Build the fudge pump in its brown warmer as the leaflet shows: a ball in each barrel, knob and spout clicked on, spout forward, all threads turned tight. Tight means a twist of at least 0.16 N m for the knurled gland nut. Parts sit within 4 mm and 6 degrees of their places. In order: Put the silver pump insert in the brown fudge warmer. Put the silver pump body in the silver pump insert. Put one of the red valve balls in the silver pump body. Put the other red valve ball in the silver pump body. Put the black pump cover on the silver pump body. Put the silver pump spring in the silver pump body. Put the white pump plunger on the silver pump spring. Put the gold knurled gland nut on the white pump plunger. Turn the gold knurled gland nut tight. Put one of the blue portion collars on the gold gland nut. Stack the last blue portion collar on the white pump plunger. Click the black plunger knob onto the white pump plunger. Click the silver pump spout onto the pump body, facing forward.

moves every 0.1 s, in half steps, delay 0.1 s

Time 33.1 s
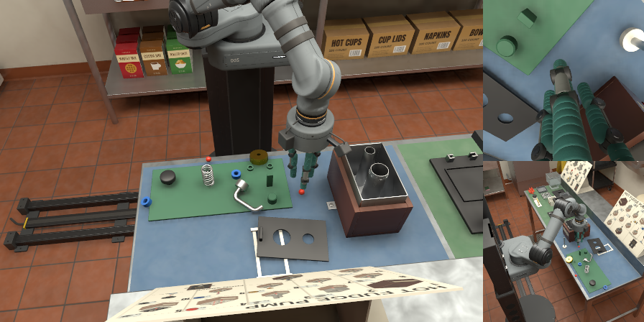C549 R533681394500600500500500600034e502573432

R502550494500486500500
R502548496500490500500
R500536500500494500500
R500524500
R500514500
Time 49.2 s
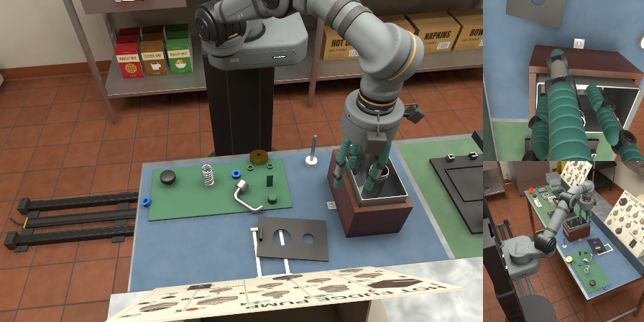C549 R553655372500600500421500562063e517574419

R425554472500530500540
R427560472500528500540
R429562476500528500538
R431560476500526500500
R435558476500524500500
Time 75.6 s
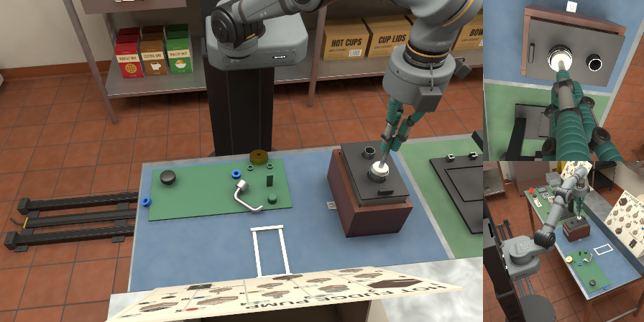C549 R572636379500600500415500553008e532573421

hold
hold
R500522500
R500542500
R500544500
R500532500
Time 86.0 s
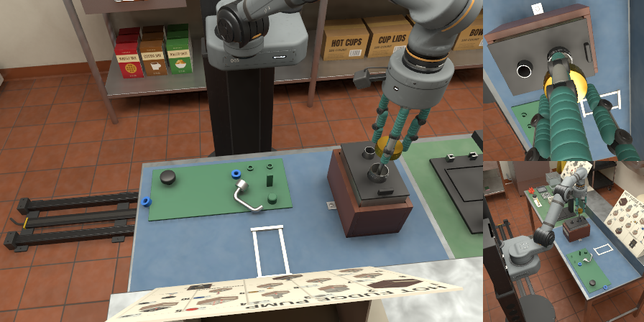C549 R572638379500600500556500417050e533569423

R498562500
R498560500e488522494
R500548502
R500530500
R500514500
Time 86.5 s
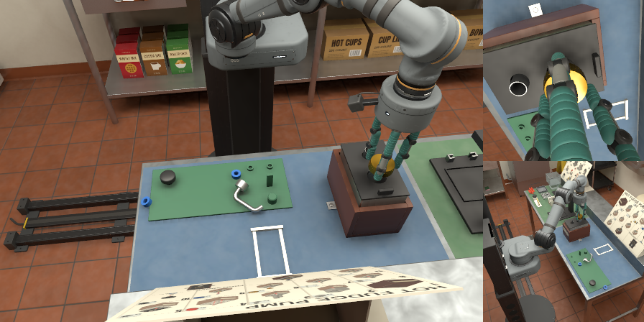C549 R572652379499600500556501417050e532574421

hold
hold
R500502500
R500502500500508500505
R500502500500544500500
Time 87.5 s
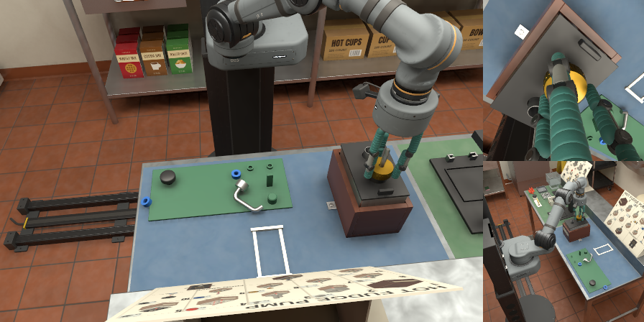C549 R571654379500600500486500401050e531574421

R500502500500606500500
R500502500500606500500
R500502500502606500500
R500502500502606500500
R500502500500606500500
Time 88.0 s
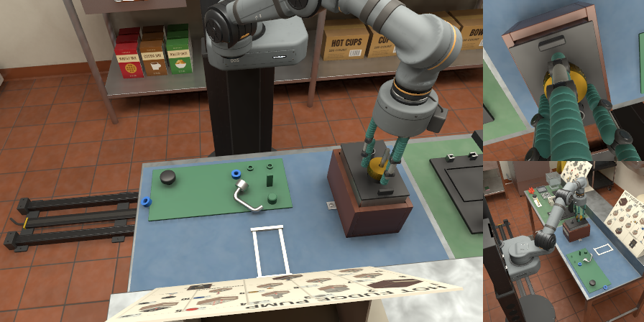C549 R572654379500600500409500458050e531575421

R500502500502604500500
R500502500502604500500e500514494
R500502500500606500500
R500502500500606500500
R500502500502606500500
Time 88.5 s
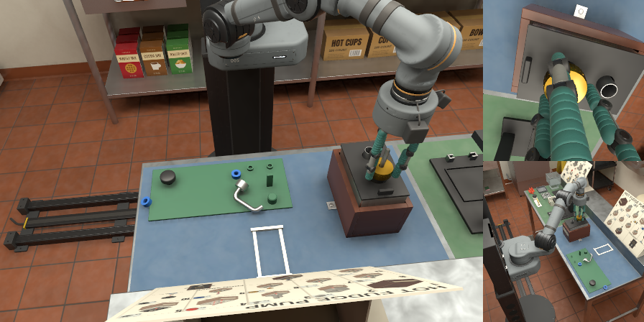C549 R572654379500600500415500553050e530577421

R500502500502606500500
R500502500500606500500
R500502500500606500500
R500502500502604500500e498514496
R500502500502606500500
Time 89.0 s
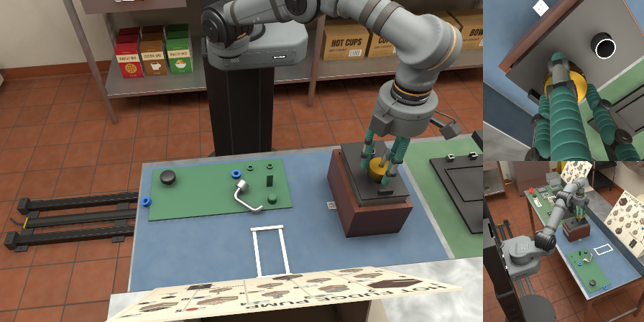C549 R571654379500600500499500600050e530578421

R500502500500604500500
R500502500500604500500
R500502500502598500500
R500502500500560500500
R500502500500522500500
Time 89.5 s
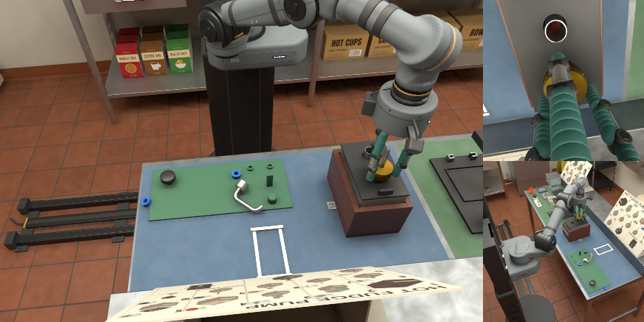C549 R571654379500600500583500556050e530581420

hold
hold
R500502500500454500510
R500502500500408500507e500500500
R500502500502390500500
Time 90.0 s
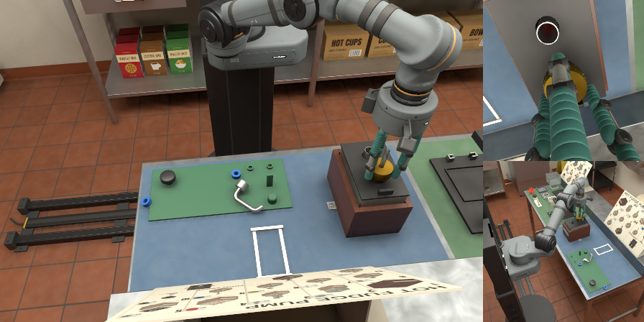C549 R571654379500600500580500559051e530580421

R500500500500388500500
R500500500500390498500
R500500502500390498500
R500500500500390500500
R500500498500390500500
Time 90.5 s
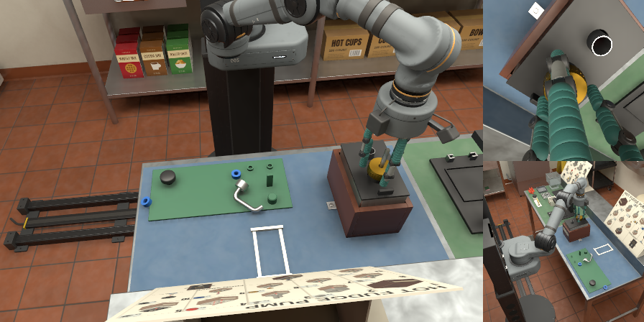C549 R571655379500600501490499599058e530578421

R502500498500390500500
R500498500500390500500e500498502
R500498502500392500500
R498500500500392500500
R500502500500392500500
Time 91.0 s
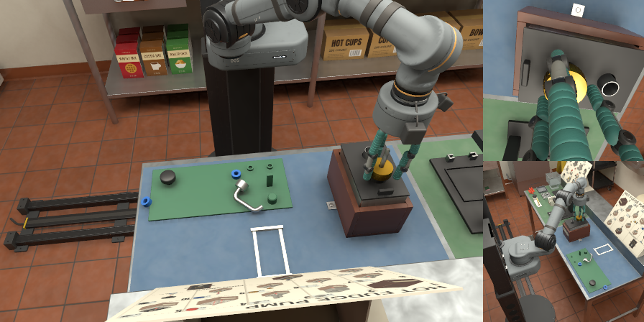C549 R571654379500600500409499541058e531577421

R502500500500390498500
R500500500500390498500
R498500498500390500500
R500500500500390502500e502506500
R502500500500392500500
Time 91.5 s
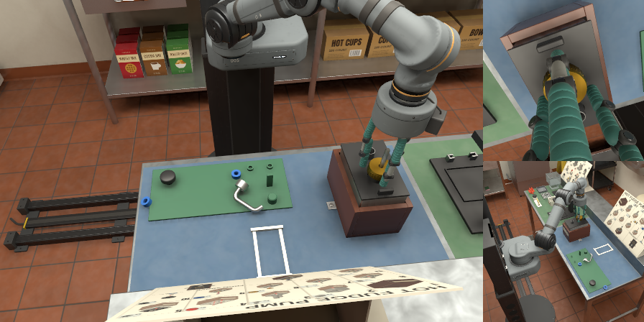C549 R571655379500600500418500442058e531575421

R500500500500392500500
R498500500500390500500
R500500500500390500500
R502500500500390500500
R500500500500390500500
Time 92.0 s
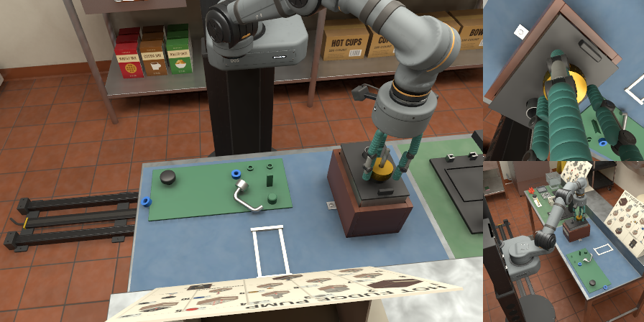C549 R571655379500600500508500400058e531574421

R498500500500390500500
R500500500500390500500
R502500500500392500489
R500500500500392500500
R500500500500400500500e500504500
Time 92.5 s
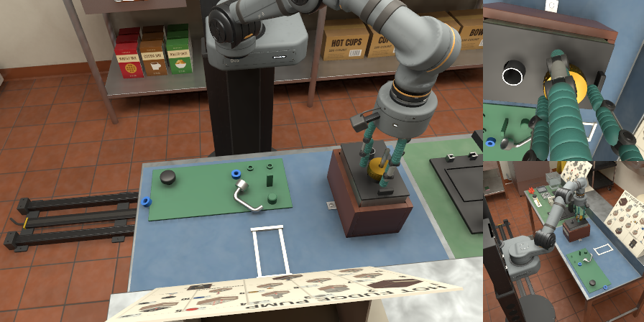C549 R572655379500600501590500456057e531573421

R500500500500438500500
R500500500500476500500
R500500500500496500494
hold
hold
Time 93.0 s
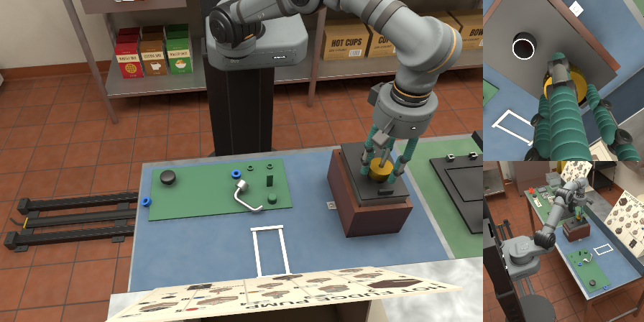C549 R571655379500600501600500504051e531574421

hold
R500500500500544500500
R500500500500588502500
R500500500500602502500
R500500500500602502500
R500500500500602502500e498506500
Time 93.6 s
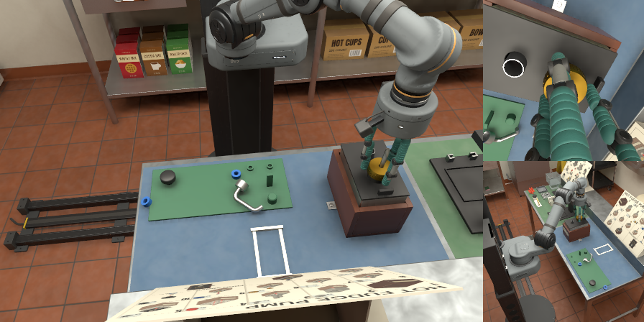C549 R571655379500600501589500454051e532574421

R500500500500602502500
R500500500500602500500
R500500500500604500500
R500500500500602502500
R500500500500602502500
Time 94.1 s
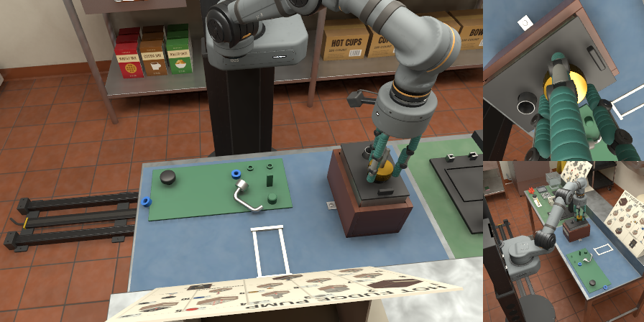C549 R571655379500600500513500401051e531574421

R500500500500602500500e498510498
R498500500500604500500
R498500500502604500500
R500500500502604500500
R500500500502602502500
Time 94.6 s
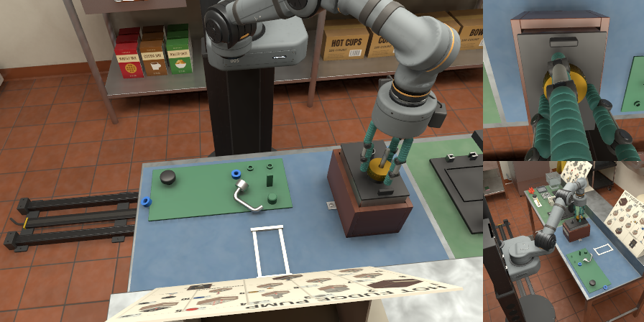C549 R571655379500600500425500434051e531575421

R500500500500602502500
R500500500500602500500
R500500500500602500500e498510498
R500500500500604500500
R498500500500602500500
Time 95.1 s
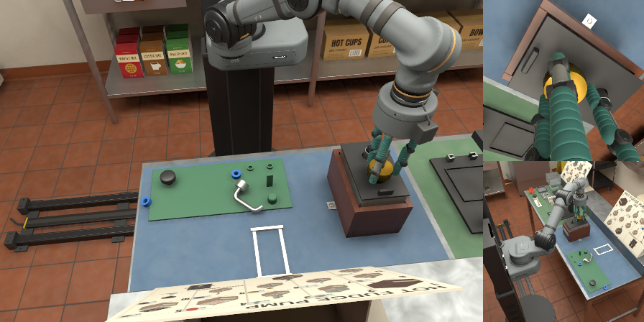C549 R572655379500600500403500524051e531577421

R498500500500602500500
R500500500500602500500
R500500502500602500500
R500500502500602500500e498514498
R500500502502602500500
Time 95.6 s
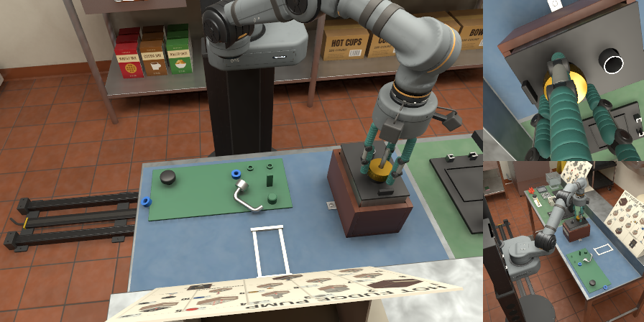C549 R572655379500600500465500594051e530577421

R500500502500604500500
R500500502500602500500
R500500502502602500500
R500500502502604500500
R500500502500594500500
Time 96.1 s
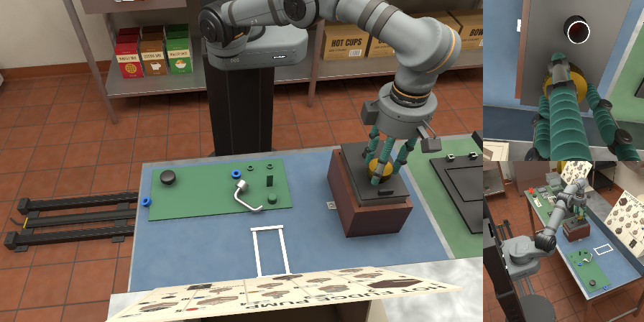C549 R571655379500600500558500581051e530580420

R500500502500560500500
hold
hold
hold
R500500500500456500510
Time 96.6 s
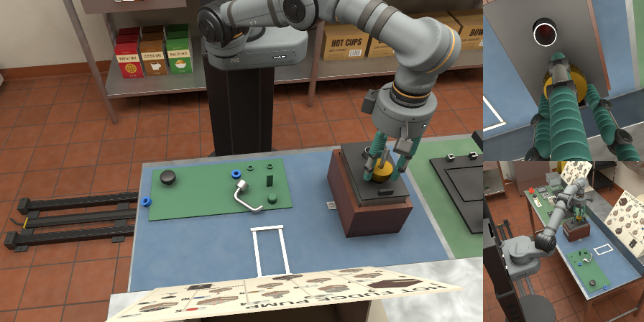C549 R571655379500600500588500547051e529581420

R500500500500414500507
R500500500500398500500
R500500500500398500500
R500500500500398500500e502496500
R500500500500396500500
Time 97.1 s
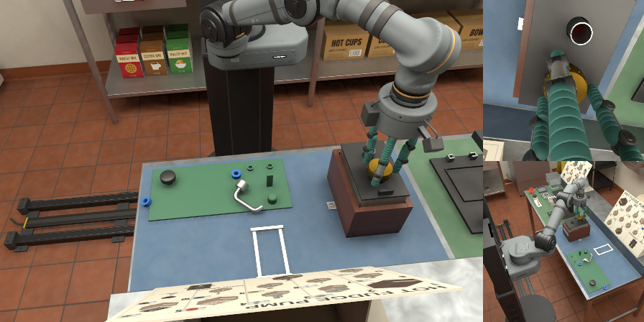C549 R571655379500600500537500593058e530579421

R498500498500398500500
R500500498500398500500
R500500500500398500500
R500500500500398500500
R500498500500398498500e496500500
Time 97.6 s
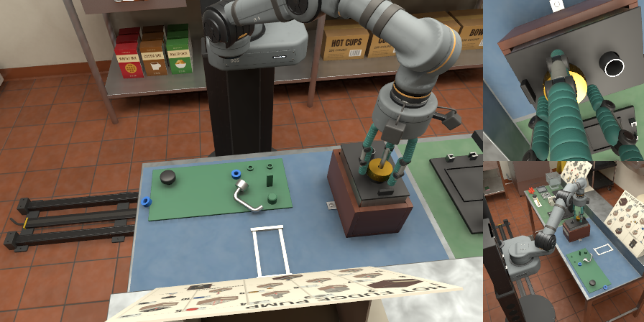C549 R571655379499600500443500582058e531577421

R500500500502398500500
R500500500500398500500
R502500500500398500500
R500500502500398500500
R500500500500398500500
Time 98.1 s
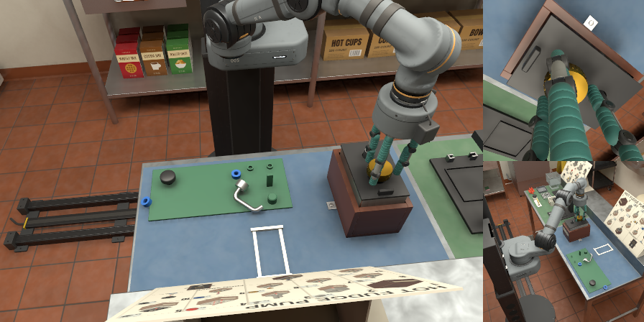C549 R572655379500600500400500500058e531576421

R500500500500396500500
R500500500500398500500
R500500500500398500500e500504498
R500500500500398500500
R498500500500398500500
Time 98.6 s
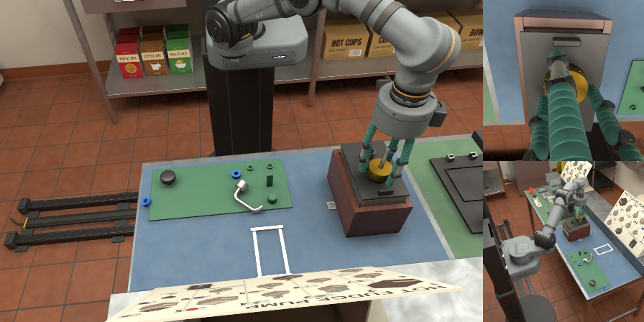C549 R572655379500600500444500417058e531575421

R500500500500396500500
R500500500500398500500
R500500500500398500500
R500500500500398500500
R500500500500398502500
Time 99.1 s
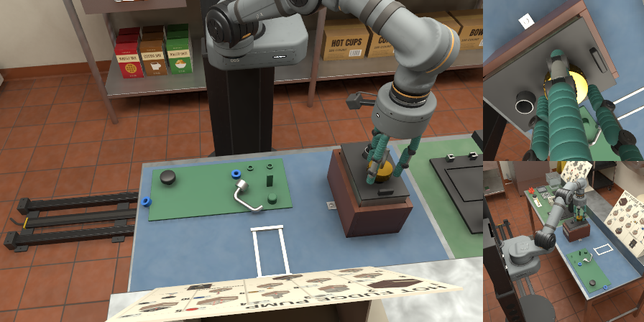C549 R571655379500600500537500407058e531574421

R500500500500398502500
R500500500500398500489e500504498
R500500498500398500500
R498500500500404500500
R502500502500440500500
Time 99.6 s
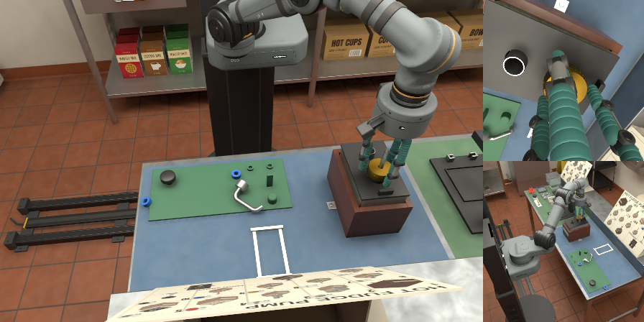C549 R571655379500600500597500478054e531574421

hold
hold
R500500500500500500495
hold
hold
R500500500500548500500
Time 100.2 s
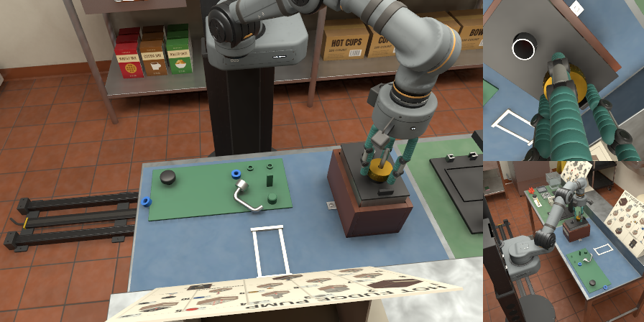C549 R571655379500600500600500504051e531574421

R500500500500594500500
R500502500500608500500
R500502500500608500500e496508500
R500502500500608500500
R500502500500608500500
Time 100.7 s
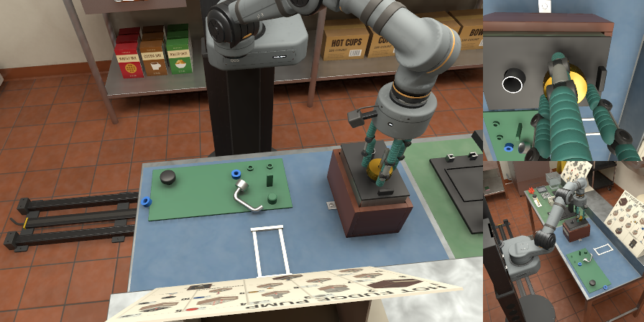C549 R571655379500600500568500427051e531574421

R500502500500608500500
R500502500500610500500
R502502500500610500500
R502502500500610500500
R500502500500610500500e498508498
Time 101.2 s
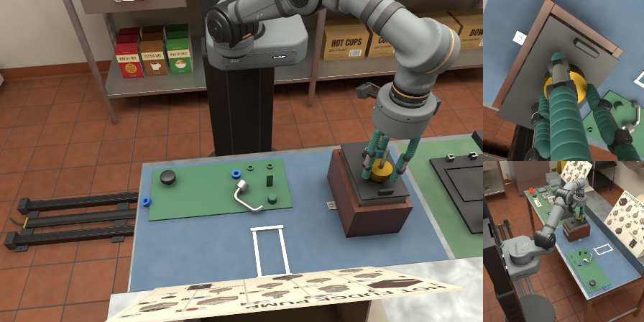C549 R571655379500600500471500404051e531574421

R500502500500608500500
R500502500500608500500
R500502500502610500500
R500502500502610500500
R500502500500610500500e498510498
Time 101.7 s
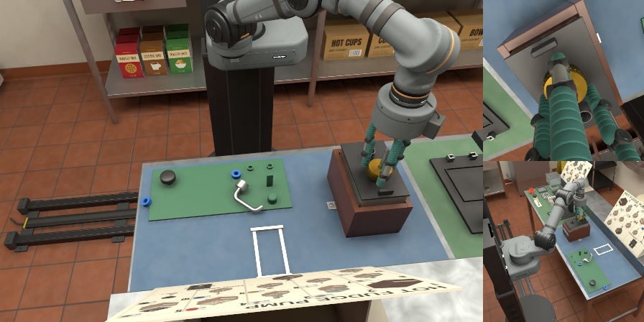C549 R571656379500600500403500475051e531575421

R500500500500610500500
R500500500500610500500
R500502500500610500500
R500502500500608500500
R500502500502608500500
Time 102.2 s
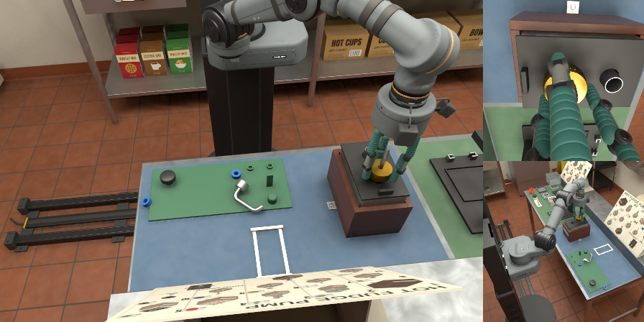C549 R571656379500600500430500571051e530577421

R500502500502610500500e498514496
R500502500500610502500
R500500500500610500500
R500502500500610500500
R500502500500610500500
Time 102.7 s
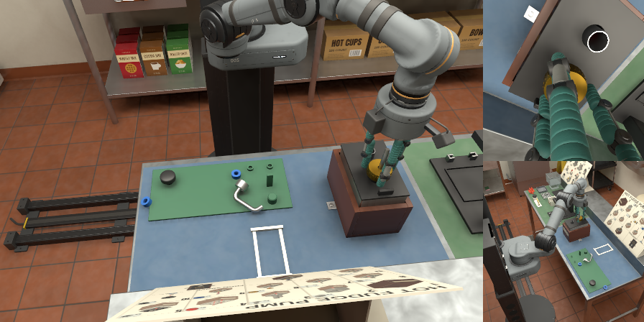C549 R571656379500600500526500597051e530579421

R500502500500608500500
R500502500502602500500e500512496
R500500500502564500500
hold
hold
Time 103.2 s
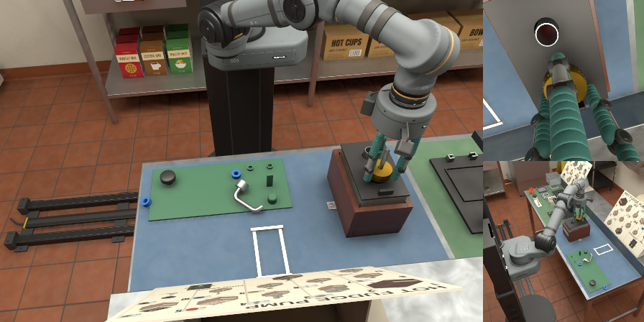C549 R571656379500600500587500549051e530581420

hold
R500500502500456500510
R500500502500414500507
R500500500500398500500
R500500498500398500500
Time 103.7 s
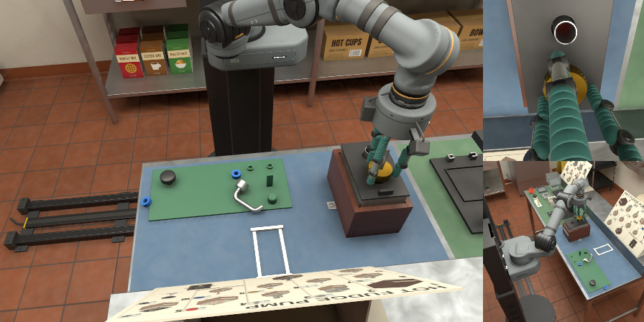C549 R571656379500600500560500580058e530580421

R500500500500398500500e502500498
R500500500500398500500
R498500500500398500500
R500500500500398500500
R500500500500398500500
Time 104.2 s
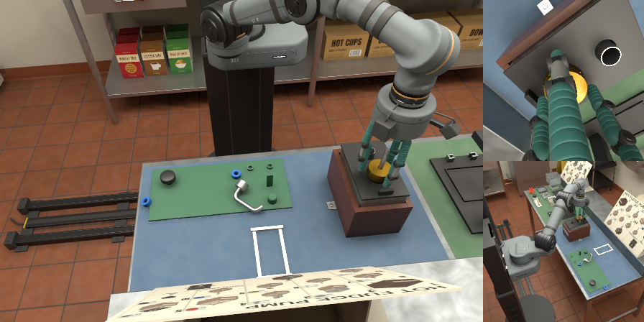C549 R571656379500600500469500595058e530578421

R502500500500396500500
R500500500500396500500
R500500500500398500500
R500500500500400500500e500502500
R500500500500398500500
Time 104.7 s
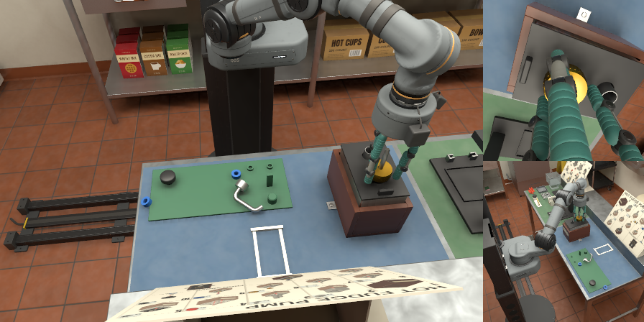C549 R571656379500600500404500527058e531576421

R500500500502398500500
R500500500502398500500
R500500500500398500500
R500500500500400500500
R500500500500398500500
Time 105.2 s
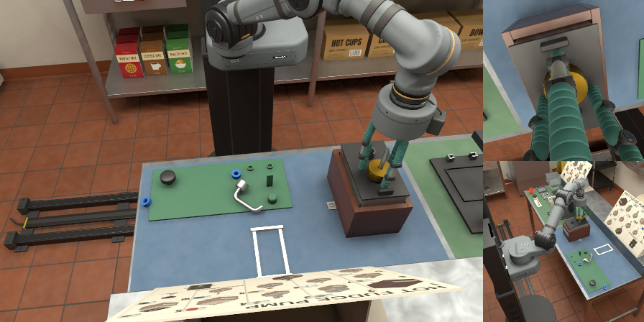C549 R571656379500600500423500436058e531576421

R500500500500398500500
R500500500500398500500
R500500500500398500500e500506498
R500500500500400500500
R498500500500398500500
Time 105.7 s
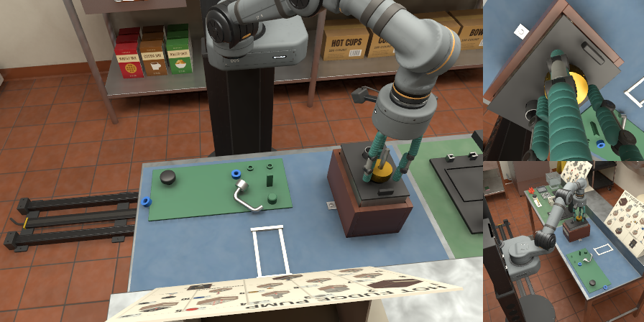C549 R572656379500600500509500400058e531575421

R500500500500398500500
R502500500500398500500
R500500500500398500500
R500500500500398500489
R500500500500398500500
